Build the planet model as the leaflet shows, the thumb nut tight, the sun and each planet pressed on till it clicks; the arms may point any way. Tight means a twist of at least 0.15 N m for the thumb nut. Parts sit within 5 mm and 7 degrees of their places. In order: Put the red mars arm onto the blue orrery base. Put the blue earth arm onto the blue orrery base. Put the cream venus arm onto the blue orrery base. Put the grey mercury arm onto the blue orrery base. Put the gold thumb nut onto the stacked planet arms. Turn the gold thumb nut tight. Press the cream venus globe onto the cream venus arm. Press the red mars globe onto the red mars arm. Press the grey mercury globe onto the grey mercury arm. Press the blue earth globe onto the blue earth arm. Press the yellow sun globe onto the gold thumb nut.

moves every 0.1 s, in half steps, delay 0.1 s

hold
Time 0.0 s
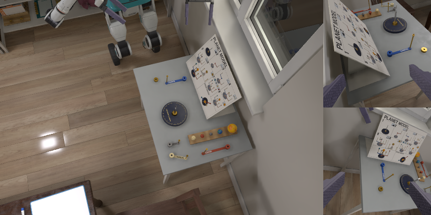C569 R458819508575562476503461408128e356831512 L564847517500568426400496496128e510749573

Le506494507
Le516488519
hold
hold
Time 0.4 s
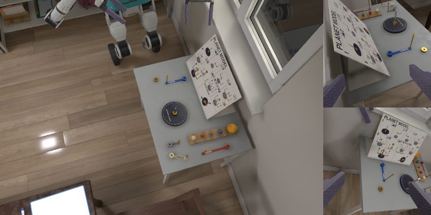C569 R458819508575562476503461408128e356831512 L564847517500568426400496496128e511748575

hold
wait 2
B500500498
B502500493
B504500486
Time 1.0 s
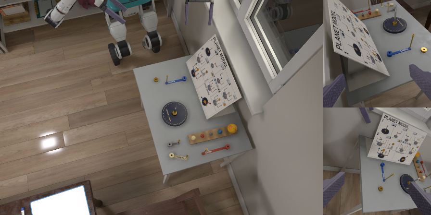C569 R458819508575562475502461408128e356831512 L563847517500568426400496497128e512747576

B506500478
L500500498 B508500470
R498500500 B510500463
B511499456
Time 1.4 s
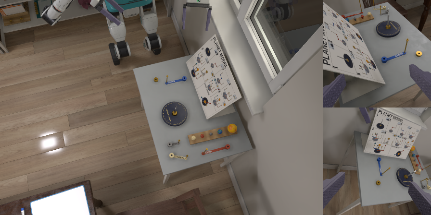C569 R451819506573562470495461408128e351831516 L557847506494568426400496504128e511747570

L498500498 B513499450
B514499444
B516499438
B517499433
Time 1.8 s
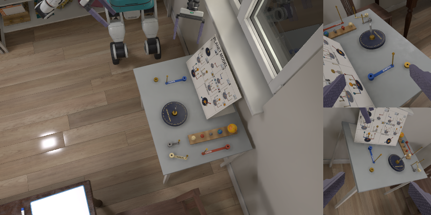C569 R437819502567562459481461410128e340831527 L542847485483568428402496520128e506748556

B518499429
R498500500 B519499426
R498500500 B520499423
B521499420
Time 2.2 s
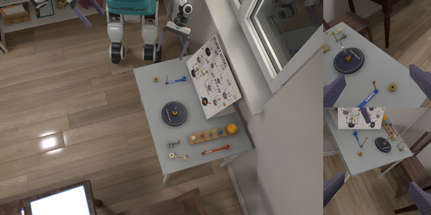C569 R417819500556562445462461417128e328831546 L515847461468568434409496541128e496748539

B521498418
L498500500 B522498417
B522498417
B521498417
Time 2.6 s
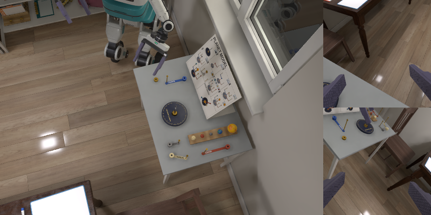C569 R394819504541562433442461429128e320831569 L480847441452568444422496562128e481748522

B520498418
B520499421
B520499424
B519499426
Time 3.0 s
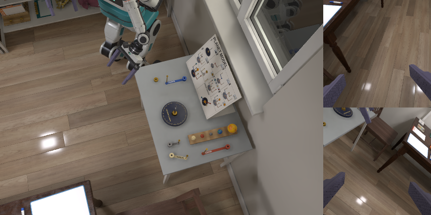C569 R373819513523561425426461445128e317831595 L441847431440568457439496579128e461748509

B518499430
B517499435
L502500500 B516499440
B514499446
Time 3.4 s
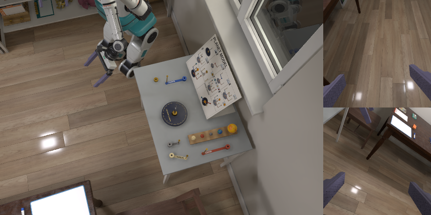C569 R358819524507562422416461462128e320831617 L407847430433568471457496590128e443748502

B512499452
L502498500 B510500458
B509500465
R502500498 B507500473
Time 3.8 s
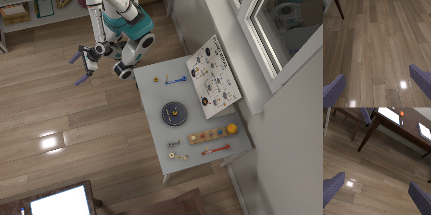C569 R349819533496562421412461474128e325831631 L385847434429568481470496595128e429748499

L502500500 B505500480
L502500500 B503500487
hold
R500500498 B503500503
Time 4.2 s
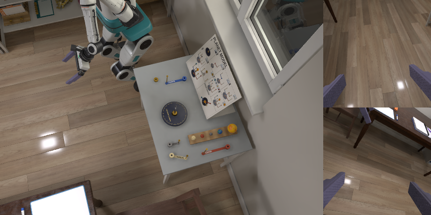C569 R346819537492562422411461478128e328831637 L377847436428568484476496597128e423747498

L502500500 B507500510
B513500516
B518500521
B523501527
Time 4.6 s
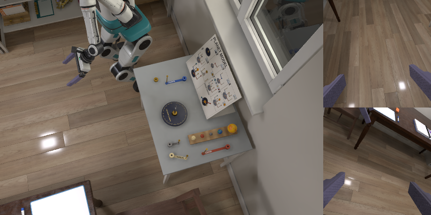C569 R344819531495562421411461475128e323831632 L378847431429568482472496596128e422747496

B528501534
B533501540
R500500498 L500502498 B537501546
B541502551
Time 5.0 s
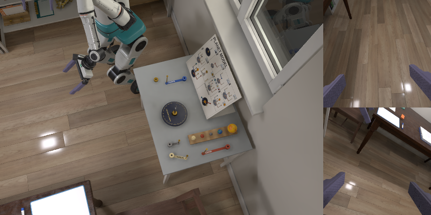C569 R337819513503562421415461466128e307831613 L382847418431568474462496592128e419747488

L502500498 B545503555
B549503560
B552503565
B555503569
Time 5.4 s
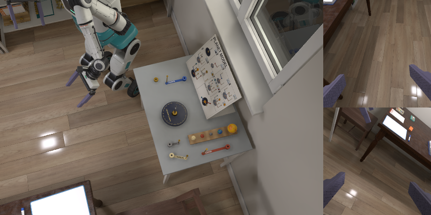C569 R331819483517562423422461451128e285831578 L393847397436568463446496584128e417747473

R502500498 L502502500 B558504572
B561504575
B563505578
B565505581
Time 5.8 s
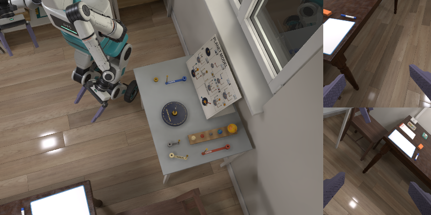C569 R331819444534562429435461435128e266831528 L411847374446568449429496570128e417747454

B566505582
B567505583
B568505584
B568505585
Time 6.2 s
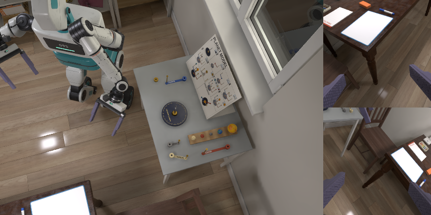C569 R342819402550562440453461421128e258831466 L436847353461568438414496550128e423747432

B568506585
B567506584
B566505582
B565504580
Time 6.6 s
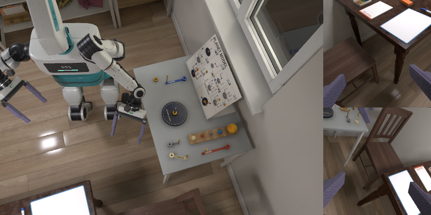C569 R364819362564562454475461411128e266831403 L467847340478568430404496527128e434747413

B564504579
B562504577
B559504573
B556504569
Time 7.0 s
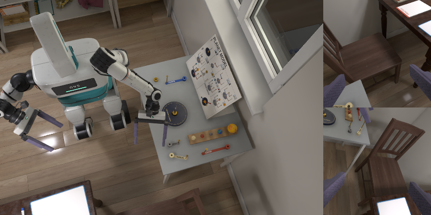C569 R392819332573562471496461408128e287831348 L498847334495568426400496503128e448747397

B553504566
B550503562
L500500500 B546502557
B542502552
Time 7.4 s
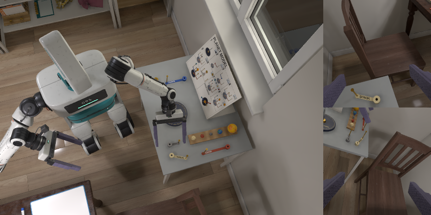C569 R420819312577562486515461409128e315831306 L523847335510568427401496483128e463747387

B538502547
B533501542
R498500500 B528501536
L498498498 B524500529
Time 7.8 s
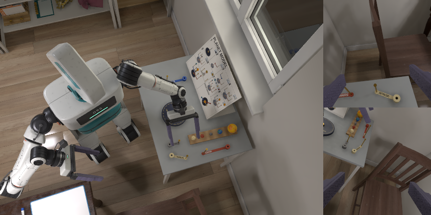C569 R442819302579562497527461412128e340831280 L541847339520568429405496470128e475747382

B519500523
B514500517
B509500511
B504500505
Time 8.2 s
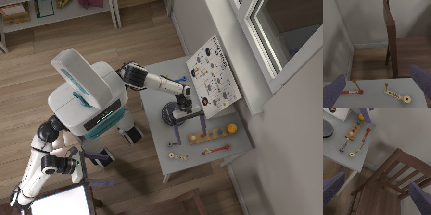C569 R452819298579562502533461414128e354831269 L549847342524568430407496464128e481747380

R498500500 B501500506
B500500512
L500500500 B500500522
B500500532
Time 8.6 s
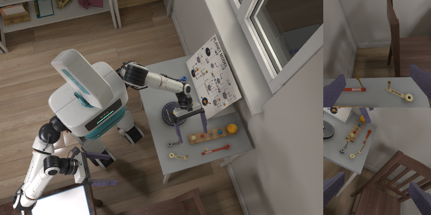C569 R455819299579562504535461415128e358831266 L550847345526568431408496461128e481747381

L500500502 B500500542
B500500550
B500500557
B500500563
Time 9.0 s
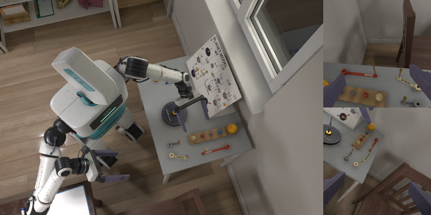C569 R467819305577562514546461420128e373831260 L555847364535568435414496449128e482747389

B500500569
R502500502 L500500502 B500500574
B500500577
B500500579
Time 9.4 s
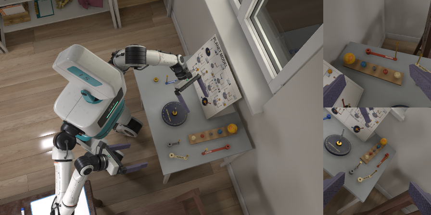C569 R484819318572562531562461432128e401831254 L557847394548568444427496432128e480747402

B500500580
B500500580
B500500579
B500500576
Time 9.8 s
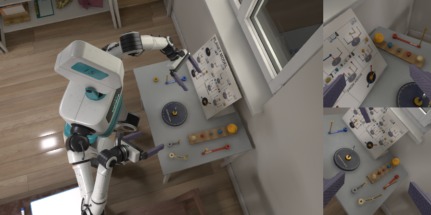C569 R499819336563562547577461449128e434831254 L552847428560568458445496416128e475747417

B500500572
B500500567
B500500562
B500500555
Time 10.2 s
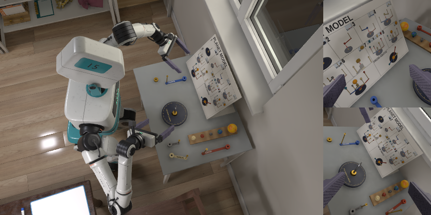C569 R508819355551562560586461467128e463831261 L540847456568567471465496407128e468747430

R500498498 B500500547
L502500498 B500500538
R500500498 B500500529
B500500519
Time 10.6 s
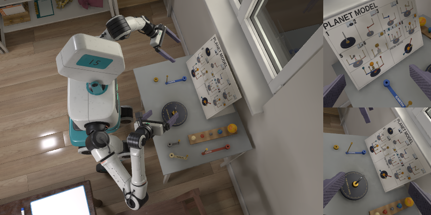C569 R512819367543562566589461479128e481831269 L530847472571567481478496403128e461747436

B500500510
R500500498 L502500498
hold
hold
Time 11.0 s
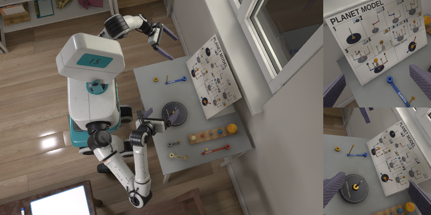C569 R512819370541562567590461481128e485831272 L528847474572568483480496402128e459747438

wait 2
R498500502
R495500507502496502500
R491500518505490505500e503504505
R486498529508484509500e505506505
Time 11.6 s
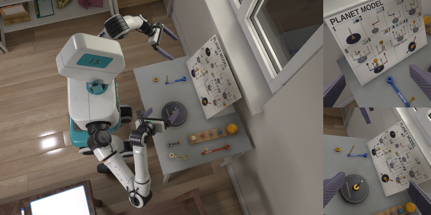C569 R512819370540561568590461482128e485831272 L528847474572568483480496402128e459747438

R478494541513476512500e506508507
R472488551520472516500e506514509
R469480557524470519500e508518511
R470472561531468522500e510520516
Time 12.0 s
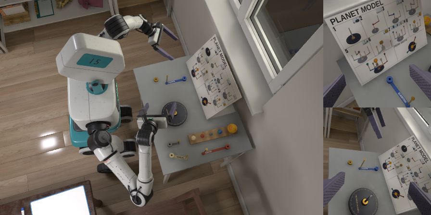C569 R507818379523557579595471494128e487833273 L528847474572568483480496402128e459748438

R474460564538468525500e510524518
R484448562544472528500e508526519
R502436559551478530500e509526523
R525430554556484533500e509530525
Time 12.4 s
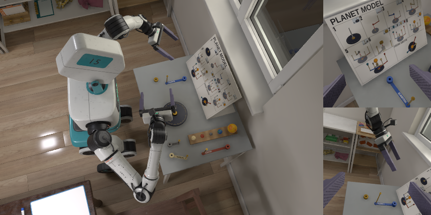C569 R502809393494535593599489511128e489837278 L528847474572568483480496402128e459747437

R557432548559494537500e508534527
R592444540558508543500e504540528
R630468535555520548500e504540530
R663504528547532552500e503538532
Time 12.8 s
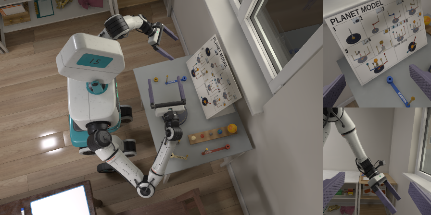C569 R513795403485490598598511516128e492844284 L528847474572568483480496402128e459747438

R690554522534544554500e501540533
R702608518520554557500e499540535
R694652511505558556500e501534533
R669658498492560549500
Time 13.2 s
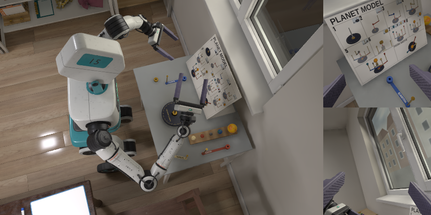C569 R553805409524466591588547495128e492852291 L528847474572568483480496402128e459748438

R641626481481558537500
R619588463475554528500e524472509
R604574450472552522500e524470509
R588580441466548523500e524466507
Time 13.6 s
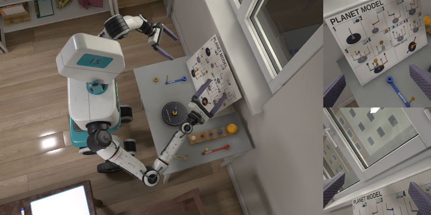C569 R585833405567487574561566456128e495853296 L528847474572568483480496402128e459747437

R574578432464546524500e524466507
R558580423462542524500
R542578418460540523500
R531572412460538523500
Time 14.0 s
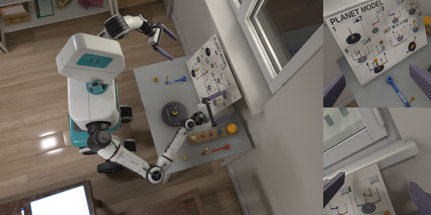C569 R601851391587517547529558424128e500846298 L528847474572568483480496402128e459747438

R519566414462534524500
R507558415464530524500
R497548417466528521500e513472505
R492538422468524521500e513470505
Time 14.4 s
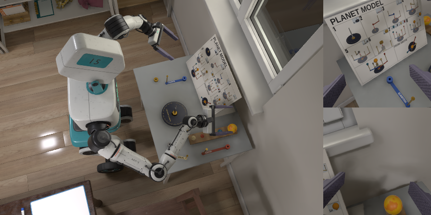C569 R606866372590541515499535406128e504841300 L528847474572568483480496402128e459747438

R489530429471522520500e511474506
R485524438475518517500
R483516448479514515500
R487512458482512512500
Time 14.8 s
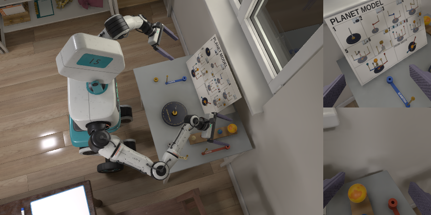C569 R603873356584554490480512403128e506835300 L528847474572568483480496402128e459747438

R490508469487510509500
R492504481491506506500
R496502489
hold
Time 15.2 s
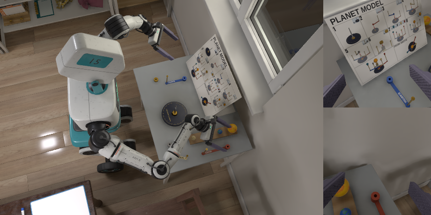C569 R601875349579558479473501404128e506834301 L528847474572568483480496402128e459747438

hold
hold
R512508498500504500460
R525522493500508502460
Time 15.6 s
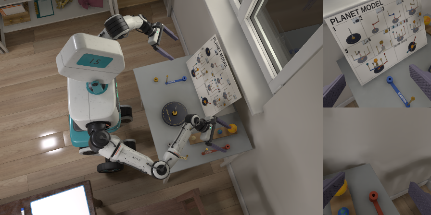C569 R601875349578558478473500404128e506834301 L528847474572568483480496402128e459747438

R538546488500510502460
R542568485500512500500
R532580487500512498460
R519584492500510498460e500530541
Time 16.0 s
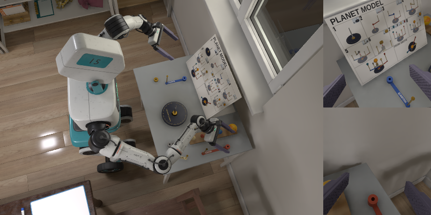C569 R608884346576559472466500406101e508837308 L528847474572568483480496402128e459747438

R507568496500506500460e500522531
R502548500500504500500e498516521
R498524500
hold
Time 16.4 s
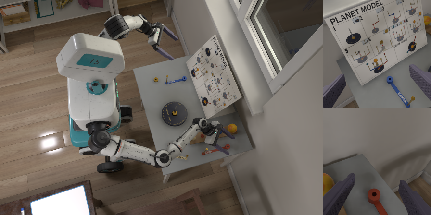C569 R611899345574559468460500408088e508842316 L528847474572568483480496402128e459748438

hold
hold
hold
hold
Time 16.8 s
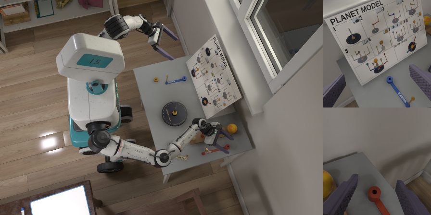C569 R610900345574559468460500408065e508843316 L528847474572568483480496402128e459748438

hold
R502514500500502500494
R502528502
R500528502500500500500
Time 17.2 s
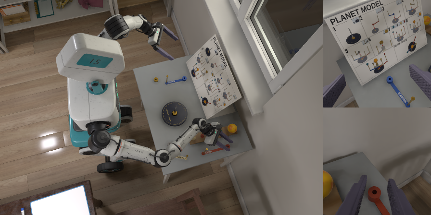C569 R611901345574559467460500409042e508843317 L528847474572568483480496402128e459748438

R500520500
R500518500
R500518502
R500510502
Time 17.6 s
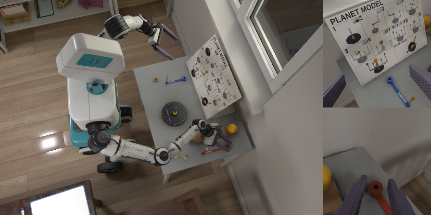C569 R611906345574559467459500409042e508845319 L528847474572568483480496402128e459748438

hold
R500500498
R500500498500500500460
R500500500500500500460
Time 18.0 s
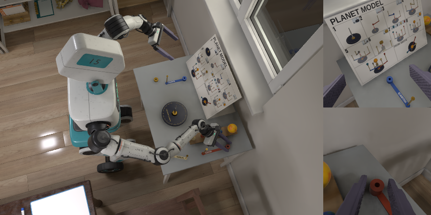C569 R611907345574559467460500409042e507846319 L528847474572568483480496402128e459748438

R500500500500500500460
hold
R500500500500500500470
hold
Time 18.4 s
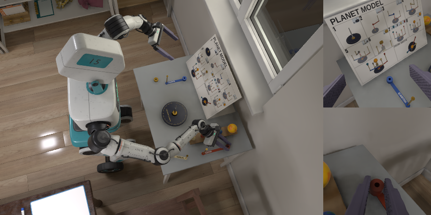C569 R611907345574559467460500409027e507846319 L528847474572568483480496402128e459748438

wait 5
R489482508500498500500
R475462517500496500500
R457446529500492500500
R439440541500488500500
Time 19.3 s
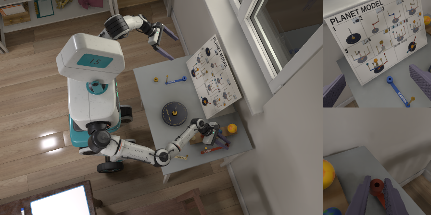C569 R608903347575559469461500408026e507845316 L528847474572568483480496402128e459748438

R427440550500486500500
R423444553500488500500
R421448553498488502500
R419450553498490502500
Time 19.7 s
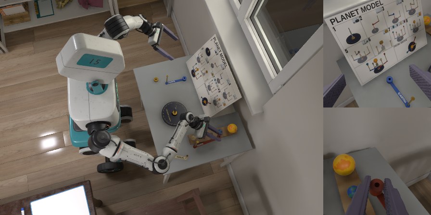C569 R593891357578558476471501404026e506842307 L528847474572568483480496402128e459748438

R418450556500488500500
R418450556500488500500
R418450556500488500500
R418452558498488502500
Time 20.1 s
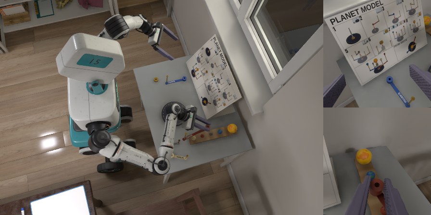C569 R575879369580558484480500402026e507840307 L528847474572568483480496402128e459748438

R418452558498488502500e515486532
R418452556500488500500e516482538
R416456556500488500500e514490548
R414464559498488500500
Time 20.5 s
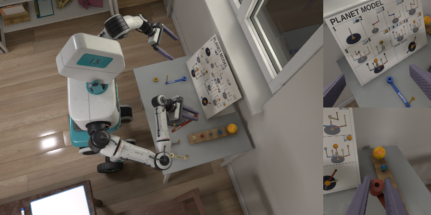C569 R558869381581558491489500401026e509837313 L528847474572568483480496402128e459747438

R413476563500488500500e518472568
R416490560500486502500e523432565
R434502544498490502500e519432553
R453510530498492502500e508456541
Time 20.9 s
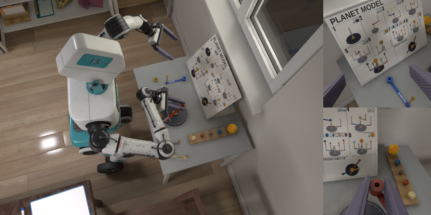C569 R539863394581558499499500400026e513830326 L528847474572568483480496402128e459748438

R475508515e502480522
R493504506
hold
hold
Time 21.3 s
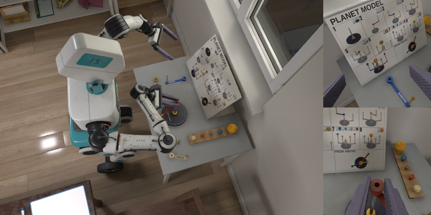C569 R533865398581559502502500400026e514824331 L528847474572568483480496402128e459747438

R500514498e500492502
R500528498e502484502
R500532500e503482504
R500530500e502478508
